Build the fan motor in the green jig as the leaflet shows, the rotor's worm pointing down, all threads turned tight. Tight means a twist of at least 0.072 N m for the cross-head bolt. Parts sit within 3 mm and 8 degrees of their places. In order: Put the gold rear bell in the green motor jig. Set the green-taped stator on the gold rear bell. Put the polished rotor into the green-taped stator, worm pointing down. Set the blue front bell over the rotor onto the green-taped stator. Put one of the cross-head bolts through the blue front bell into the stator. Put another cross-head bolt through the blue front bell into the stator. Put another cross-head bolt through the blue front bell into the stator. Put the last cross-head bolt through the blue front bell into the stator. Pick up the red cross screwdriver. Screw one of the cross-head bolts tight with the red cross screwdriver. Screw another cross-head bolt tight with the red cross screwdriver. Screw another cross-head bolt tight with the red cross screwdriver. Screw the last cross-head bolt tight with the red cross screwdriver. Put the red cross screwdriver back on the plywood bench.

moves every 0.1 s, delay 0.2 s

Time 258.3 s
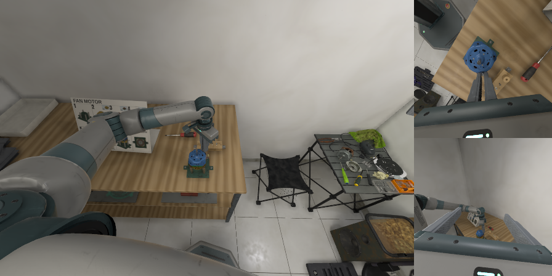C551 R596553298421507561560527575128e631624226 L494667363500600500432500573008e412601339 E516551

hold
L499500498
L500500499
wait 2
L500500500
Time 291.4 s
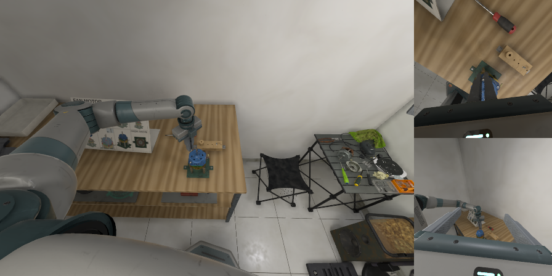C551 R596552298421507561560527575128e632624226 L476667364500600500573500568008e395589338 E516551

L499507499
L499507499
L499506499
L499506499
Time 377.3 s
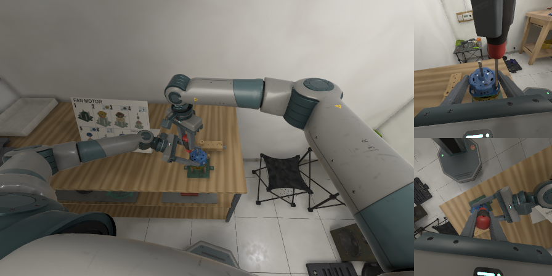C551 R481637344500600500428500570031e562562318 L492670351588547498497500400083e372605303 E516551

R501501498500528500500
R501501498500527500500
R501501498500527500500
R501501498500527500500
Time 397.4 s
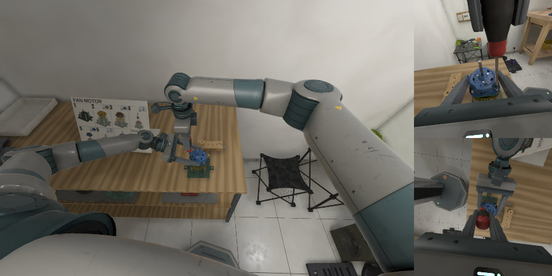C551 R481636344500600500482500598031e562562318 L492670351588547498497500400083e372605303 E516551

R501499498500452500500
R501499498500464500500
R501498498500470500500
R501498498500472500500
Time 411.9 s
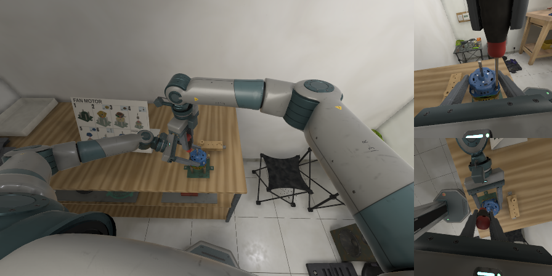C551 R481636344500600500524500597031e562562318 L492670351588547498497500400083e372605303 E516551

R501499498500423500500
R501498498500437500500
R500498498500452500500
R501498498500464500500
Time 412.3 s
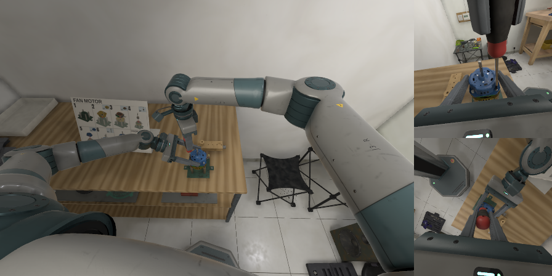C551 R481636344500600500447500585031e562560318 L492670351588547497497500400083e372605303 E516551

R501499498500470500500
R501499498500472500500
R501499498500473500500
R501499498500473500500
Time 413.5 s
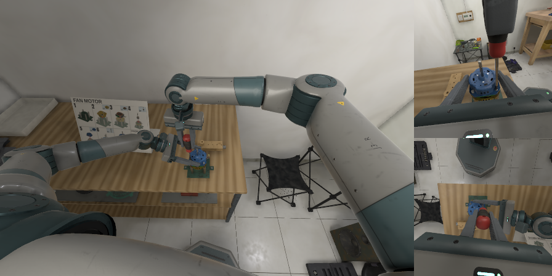C551 R481636344500600500400500507031e562559318 L492670351588547497497500400083e372605303 E516551

R501504498500460500500
R501506499500491500500
R501505499501526500500
R500503498500554500500
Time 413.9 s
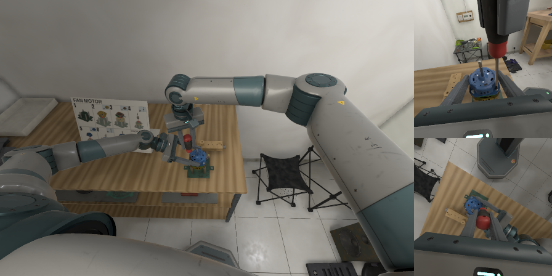C551 R481637344500600500407500463031e562559318 L492670351588547498497500400083e372605303 E516551

R500502498500570500500
R500502499500577500500
R501502499500580500500e499510499
R501502499500576500500
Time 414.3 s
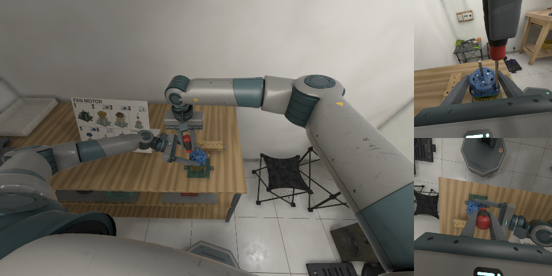C551 R481637344500600500401500512031e561560318 L492670352588547498497500400083e372605304 E516551

R501502499500563500500
R501501498500548500500
R501501498500537500500
R501501498500531500500
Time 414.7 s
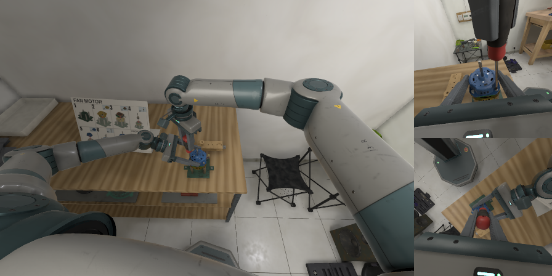C551 R481638344500600500439500579031e561562318 L492670351588547498497500400083e372605303 E516551

R502501498500529500500
R502501498500528500500
R502501498500528500500
R501501498500528500500
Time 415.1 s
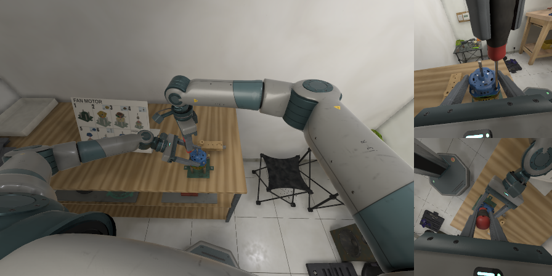C551 R481638344500600500467500594031e562562318 L492670351588547498497500400083e372605303 E516551

R501501498499528500500
R501501498499528500500
R501501498499528500500
R501501498500529500500
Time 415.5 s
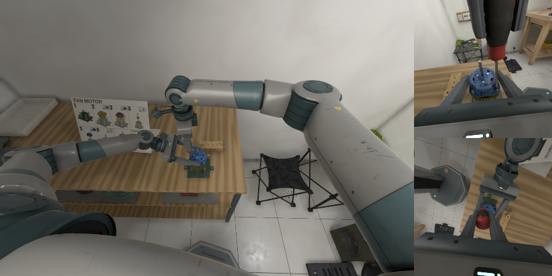C551 R481638344500600500491500600031e562563318 L492670351588547498497500400083e372605303 E516551

R501501498500540500500
R501501498500555500500
R502501498500568500500
R502502498499576500500
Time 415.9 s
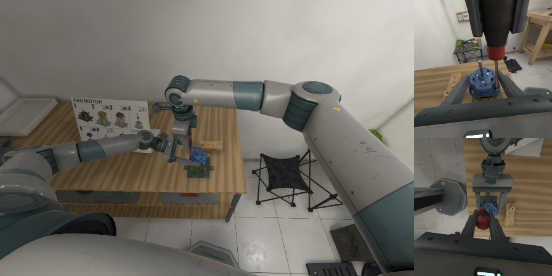C551 R481638344500600501532499595031e562564318 L492670351588547498497500400083e372605303 E516551

R502502498499580501500
R502501498499581501500
R502501497500581500500
R501501497500581500500e498515498
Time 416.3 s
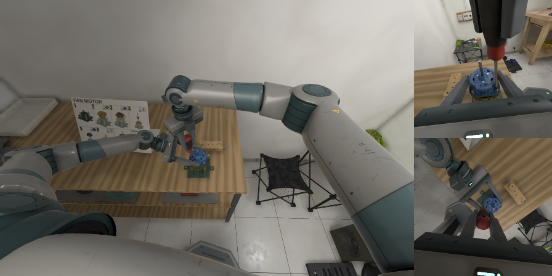C551 R481638344500600500590500544031e562565317 L492670351588547498497500400083e372605303 E516551

R501502497500581500500
R501502498499582501500
R501502498499582501500
R501502497500582501500
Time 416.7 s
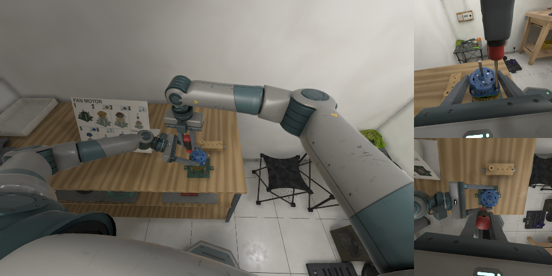C551 R481638344501600501593499463031e562569317 L492670351588547498497500400083e372605303 E516551

R501502497500574501500
R501501497500554501500
hold
hold
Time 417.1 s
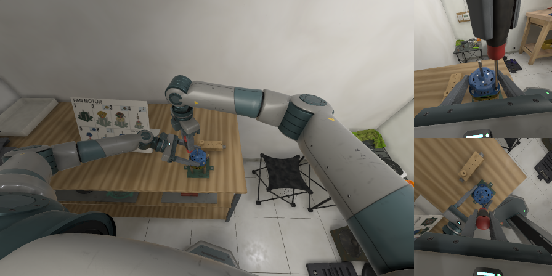C551 R481638344501600500541500409031e562572316 L492670351588547497497500400083e372605303 E516551

hold
hold
hold
R500501498499499500500
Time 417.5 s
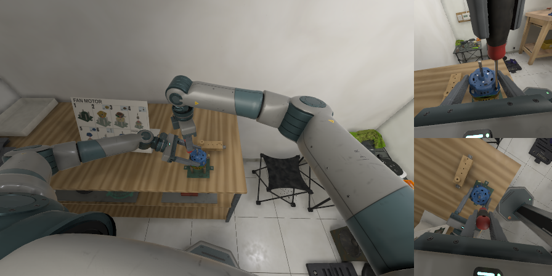C551 R481638344500600500531500405031e562572316 L492670351588547497497500400083e372605304 E516551

R500499498499496500500
R500494498
R501489498500493501500
R501487498500475501500
R501487499500454501500
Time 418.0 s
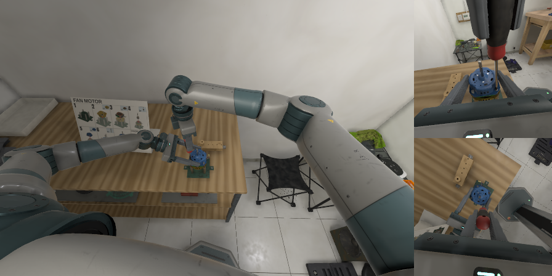C551 R481637344501600500533500406031e561572316 L492670351588547497497500400083e372605303 E516551

R501488499500435500500
R500487500500426500500
R500486503500423500500
R500486505500423500500
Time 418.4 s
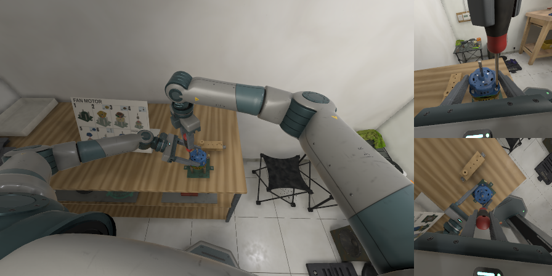C551 R481634344500600500571500430031e562567317 L492670351588547497497500400083e372605303 E516551

R501489511500424500500
R501493515500425500500
R501496519500426500500
R501497521500427501500
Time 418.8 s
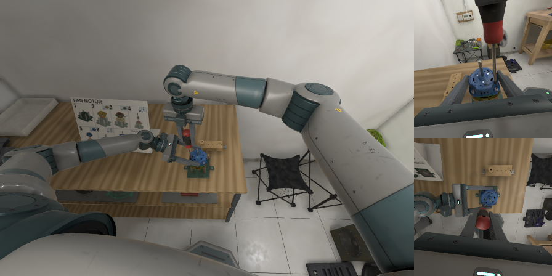C551 R481630346500600500600500492031e562563317 L492670351588547498497500400083e372605303 E516551

R500498520501427501500
R500499519501427501500
R501499517501427500500
R501500516501426500500
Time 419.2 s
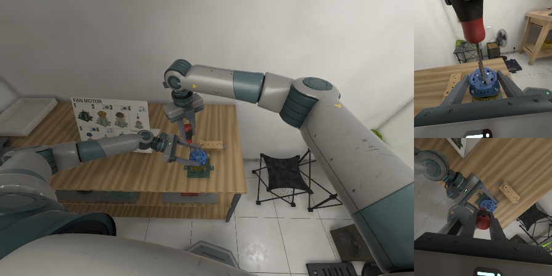C551 R481630353500600500571500571031e559560318 L492670351588547498497500400083e372605303 E516551

R501502513500425500500
R501505510500423500500
R501507506500421500500
R501507503500420500500
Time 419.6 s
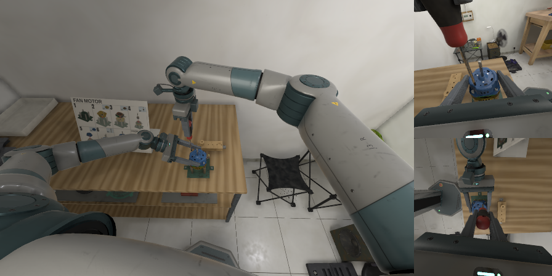C551 R481630357500600500512500599031e557559318 L492670351588547498497500400083e372605303 E516551

R501507500500420500500
R501505499500420500500
R501504498500427500500
R501502498500447500500
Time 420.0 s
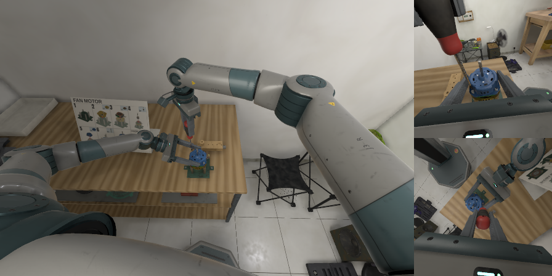C551 R481632359500600500435500576031e556560318 L492670351588547497497500400083e372605303 E516551

hold
hold
hold
hold
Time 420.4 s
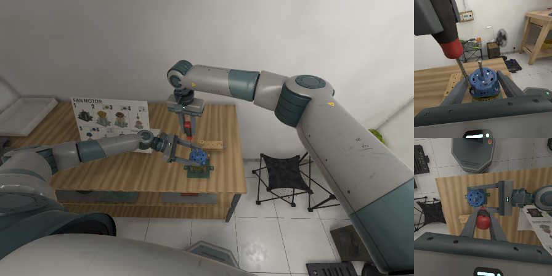C551 R481634359500600500403500523031e556560318 L492670351588547497497500400083e372605303 E516551

hold
hold
R501501499500501500500
R501504499500502500500
R501506499
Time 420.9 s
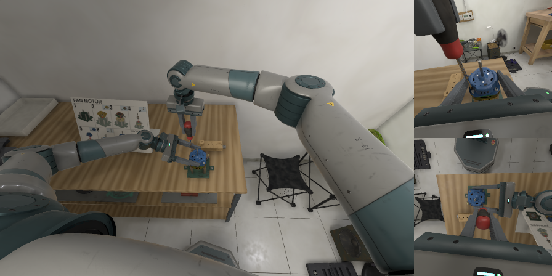C551 R481634359500600500402500519031e556560318 L492670351588547497497500400083e372605303 E516551

R501506499501505500500
R501506498501523500500
R501505498501544500500
R501503499500563501500e498511499
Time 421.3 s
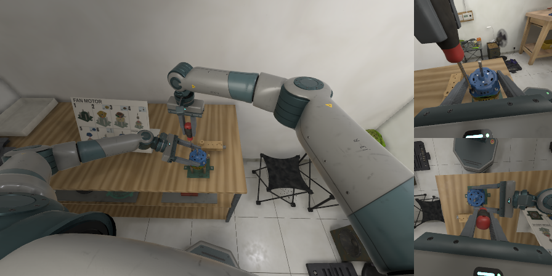C551 R481636359500600500403500526031e556561318 L492670351588547497497500400083e372605303 E516551

R501503499500573500500
R501503499500578500500
R501502499500580500500
R501502499500581500500
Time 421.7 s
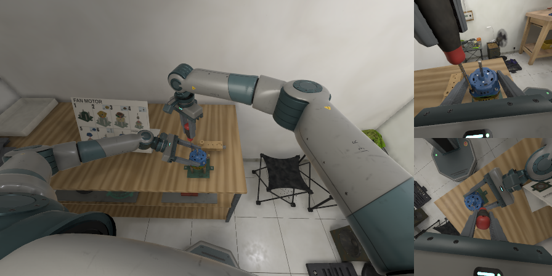C551 R481637360500600500441500581031e555563318 L492670352588547497497500400083e372605304 E516551

R501502499500581500500
R502502499500581500500
R502502498500581500500
R502502498500581500500
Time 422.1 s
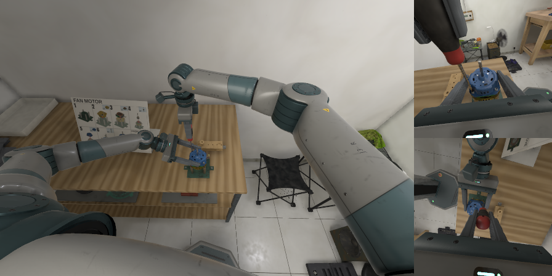C551 R481637360500600500521500598031e555564317 L492670351588547497497500400083e372605303 E516551

R502502498500581500500
R502502498500581500500
R501502498500580500500
R501502497500580500500
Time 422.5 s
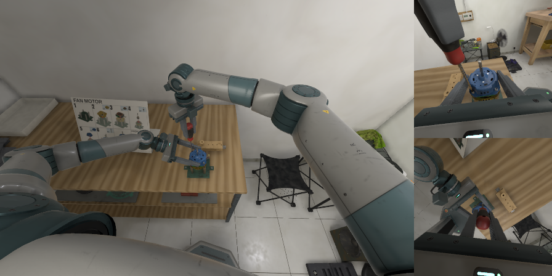C551 R482637360500600500587500550031e556566317 L492670351588547498497500400083e372605303 E516551

R501502497500581500500e497512498
R501502497500581500500
R501502497500581501500
R501502497500581501500
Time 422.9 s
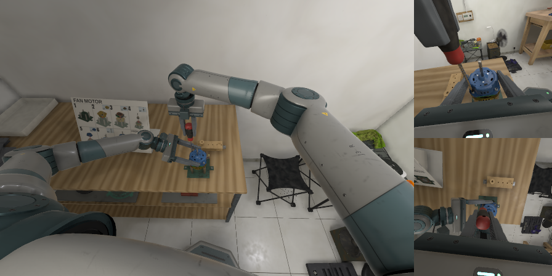C551 R482637360501600500595500469031e555568317 L492670351588547498497500400083e372605303 E516551

R501502497500577501500
R501502498500558501500
hold
hold
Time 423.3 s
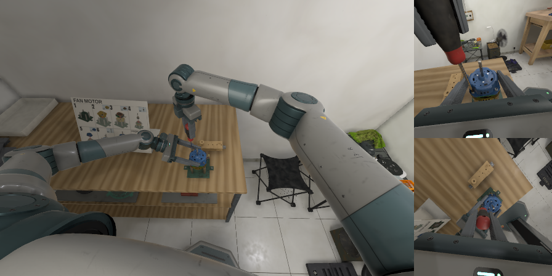C551 R482637360500600500545500411031e556570317 L492670351588547498497500400083e372605303 E516551

hold
hold
hold
R500498498500502500500
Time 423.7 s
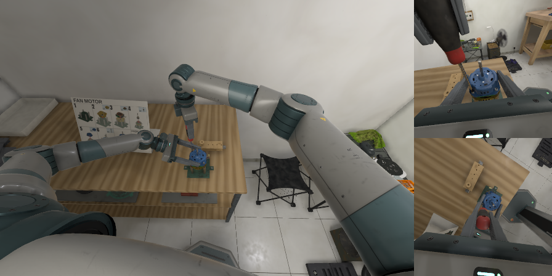C551 R482637360500600500532500405031e556571317 L492670352588547498497500400083e372605303 E516551

R500495498500499500500
R500494498500480500500e499486502
R501494499500455501500e498482504
R501495499500435501500
R501497499500425500500
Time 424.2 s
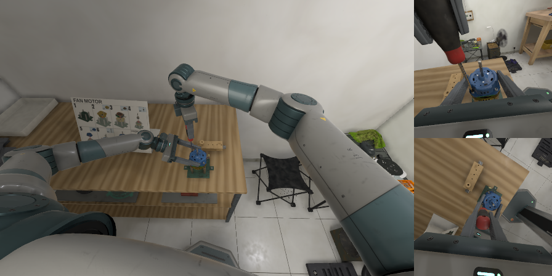C551 R482636359500600500539500408031e556568317 L492670351588547498497500400083e372605303 E516551

R501498499500421500500
R500498499500420500500
R500498499500419500500
R500499499500419500500
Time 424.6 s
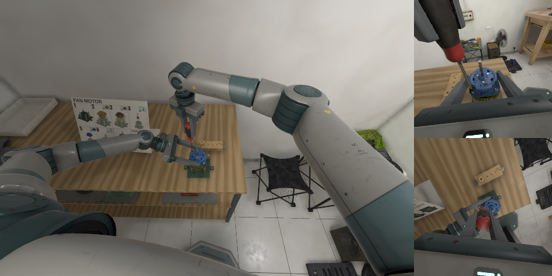C551 R482635359500600500587500451031e556565317 L492670351588547498497500400083e372605303 E516551

R500499499500418500500
R500499498500418500500
R500499498500418500500
R500499498500418500500
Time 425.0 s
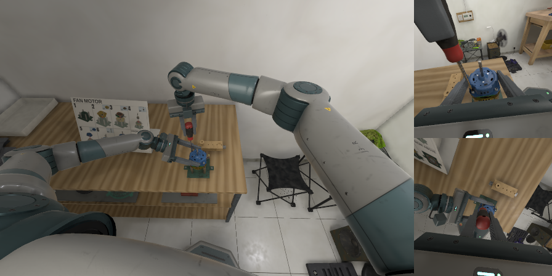C551 R482635360500600500595500532031e556563317 L492670351588547498497500400083e372605303 E516551

R500498498500419501500
R500498498500419500500
R501498498500419500500
R501499498500418500500
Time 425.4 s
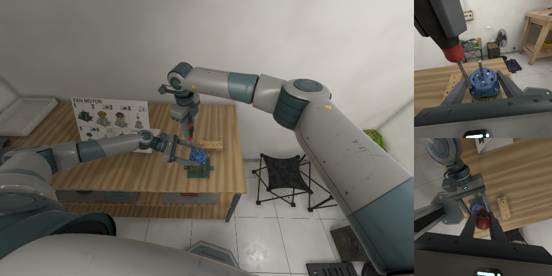C551 R481636360500600500538500593031e556562317 L492670351588547498497500400083e372605303 E516551

R501499497500423500500
R501499498500437500500
R501499498500452500500
R501498498500464500500
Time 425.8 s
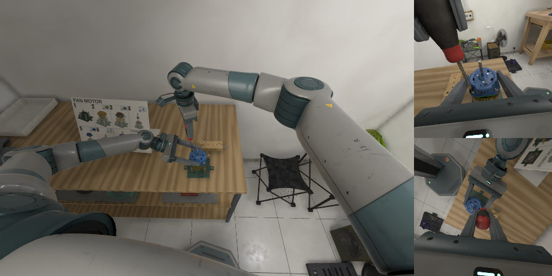C551 R481636359500600500448500586031e556560318 L492670351588547497497500400083e372605303 E516551

R501498498500470500500
R501498498500472500500
R501499498500473500500
R501499498500473500500
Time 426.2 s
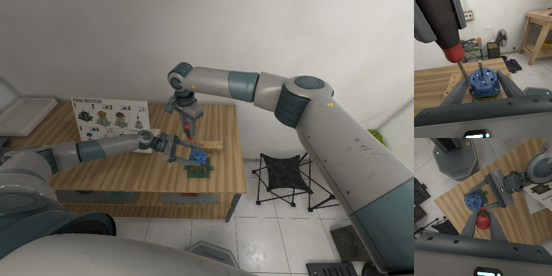C551 R481635359500600500419500558031e556560318 L492670351588547497497500400083e372605303 E516551

R501499499500473500500
R501498499500473500500
R501498498500473500500
R501498498500473500500
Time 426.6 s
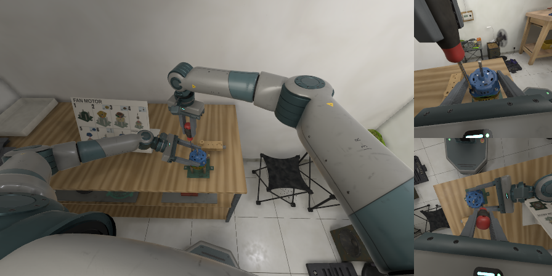C551 R481636359500600500406500533031e556560318 L492670351588547497497500400083e372605303 E516551

R501499498500473500500
R501499498500463500500
R501499498500448500500
R501501498500446500500
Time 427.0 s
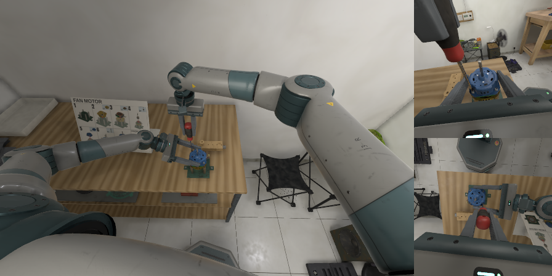C551 R481635359500600500400500505031e556559318 L492670351588547497497500400083e372605303 E516551

R501504498500460500500
R501506498500491500500
R501505498501527500500
R500502498501554500500
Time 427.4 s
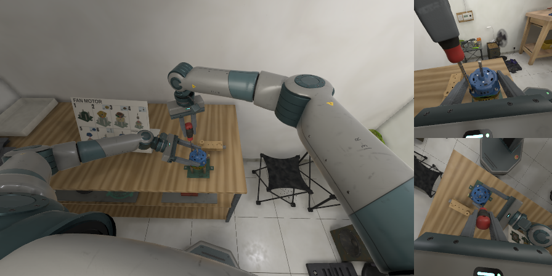C551 R481636359500600500409500457031e556560318 L492670351588547498497500400083e372605303 E516551

R501501499501571501500e498509500
R501502499500578501500
R501501500500581501500
R501501499500578501500
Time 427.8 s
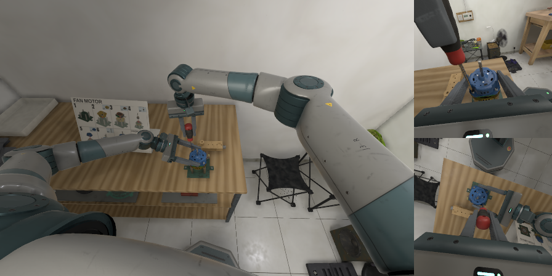C551 R481637359500600500400500506031e556561318 L492670351588547498497500400083e372605304 E516551

R501501499500564500500
R501501499500549500500
R501501499500537500500
R501501499500531500500
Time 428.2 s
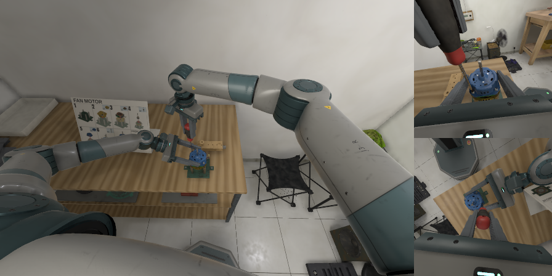C551 R481637359500600500431500573031e556562318 L492670351588547498497500400083e372605303 E516551

R501501498500529500500
R501501498500528500500
R501501498500528500500
R501501498500528500500
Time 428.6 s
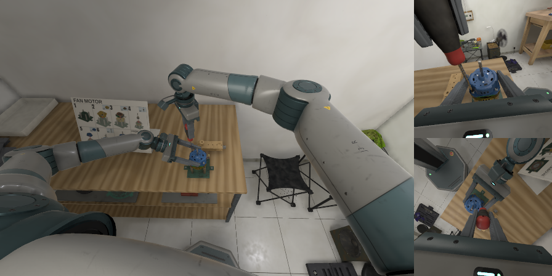C551 R481637360500600500459500591031e555562318 L492670351588547498497500400083e372605303 E516551

R501501498500528500500
R501501498500528500500
R501501498500528500500
R501501498500528500500
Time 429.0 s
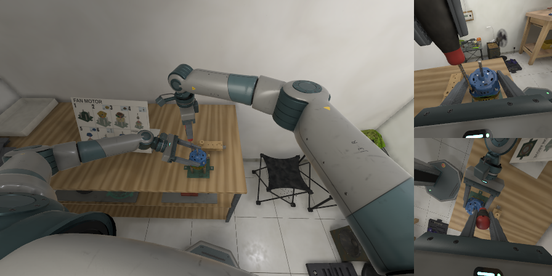C551 R481637360500600500486500599031e555563318 L492670351588547498497500400083e372605303 E516551

R501501498500538500500
R501501499500553500500
R502501499500567500500
R502501498500576500500
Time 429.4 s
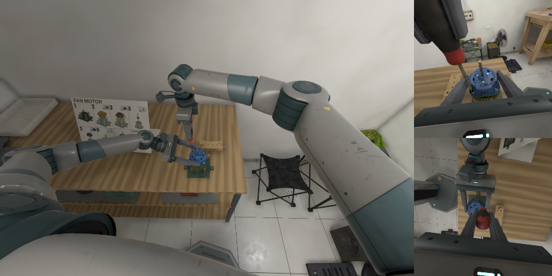C551 R481637360500600500512500599031e555563318 L492670351588547498497500400083e372605303 E516551

R502501498500580500500
R502501498500582500500
R502502498500583501500
R502502498500583501500
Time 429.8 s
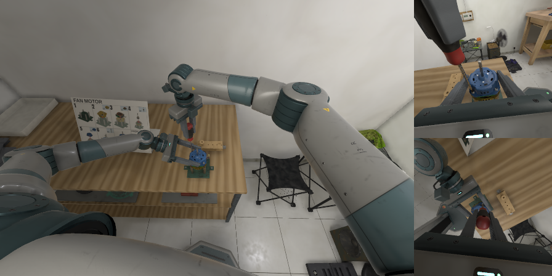C551 R481637360500600500574500567031e556564317 L492670351588547498497500400083e372605303 E516551

R501502497500583501500
R501501497500583500500
R501501497500583500500e498512498
R501501498500582501500
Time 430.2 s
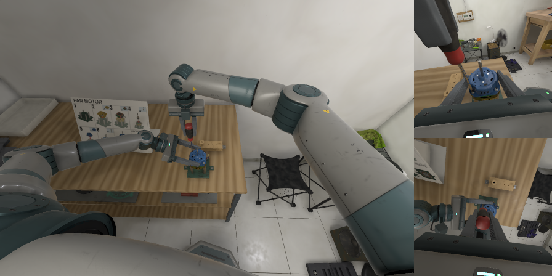C551 R482637360500600500599500488031e556565317 L492670351588547498497500400083e372605303 E516551

R501502498500578501500
R501501498500559501500
hold
R501501498500517501500
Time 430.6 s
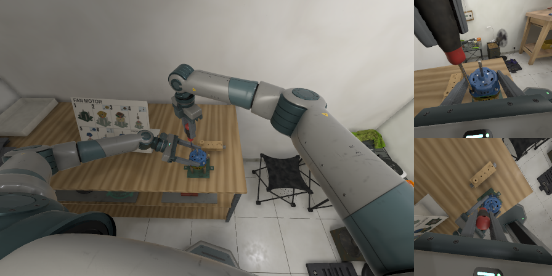C551 R482637360500600500557500418031e556568317 L492670351588547498497500400083e372605303 E516551

hold
hold
hold
hold
